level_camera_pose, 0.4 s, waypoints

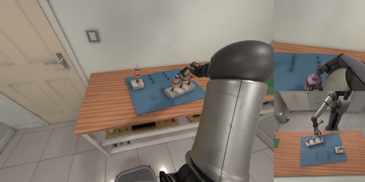R 271 359 486, -59 79 16, 26 0 96, 12, tips 13 22 104, 13 55 105, 5 37 53, -9 36 47. Base. Camera 545, 0 71 70, 100 0 0
R568590372441579516526500596012t500500500i500500500m500500500r500500500 B500500500

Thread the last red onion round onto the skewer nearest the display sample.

R568592371441579516526500596000t499499500i500501500
